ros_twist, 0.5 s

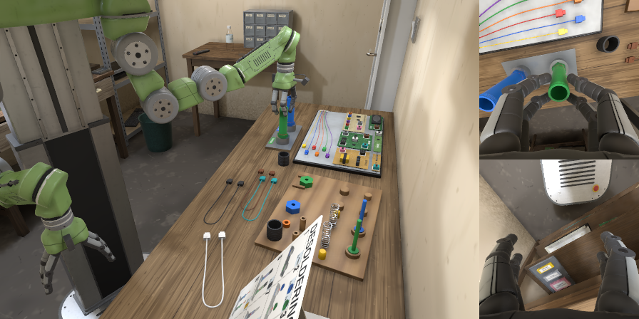R 272 -145 794, 0 0 -100, 9 100 0, 126, tips 18 -74 147, 18 74 147, -18 74 147, -18 -74 147. L 231 681 948, 0 0 -100, 23 -97 0, 23, tips 18 19 146, 18 -20 147, -18 -20 147, -18 20 147. Base. Camera 959 -232 1427, -63 58 -51, 69 72 -3

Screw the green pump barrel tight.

right_twist: {linear: {x: 0.000, y: 0.000, z: 0.000}, angular: {x: 0.00, y: 0.00, z: 0.00}}
right_gripper: {position: 0.126}
right_thumb: {thumb_x: 0.000, thumb_y: 0.000, thumb_z: 0.000}
right_index: {index_x: 0.000, index_y: 0.000, index_z: 0.000}
right_middle: {middle_x: 0.000, middle_y: 0.000, middle_z: 0.000}
right_ring: {ring_x: 0.000, ring_y: 0.000, ring_z: 0.000}
left_twist: {linear: {x: 0.000, y: 0.000, z: 0.000}, angular: {x: 0.00, y: 0.00, z: 0.00}}
left_gripper: {position: 0.000}
left_thumb: {thumb_x: 0.000, thumb_y: -0.014, thumb_z: 0.000}
left_index: {index_x: 0.000, index_y: 0.015, index_z: 0.000}
left_middle: {middle_x: 0.000, middle_y: 0.016, middle_z: 0.000}
left_ring: {ring_x: 0.000, ring_y: -0.016, ring_z: 0.000}
cmd_vel: {linear: {x: 0.000, y: 0.000}, angular: {z: 0.000}}
